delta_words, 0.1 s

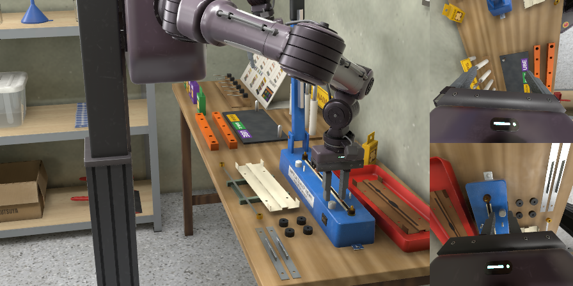R 275 628 1192, 0 100 0, -98 0 -19, 27. L 174 446 1744, 21 98 -7, -97 22 7, 110. Base. Camera 726, 0 38 92, 100 1 0

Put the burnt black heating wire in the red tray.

R right 18 up 14 near 14 ccw 1 B500500500
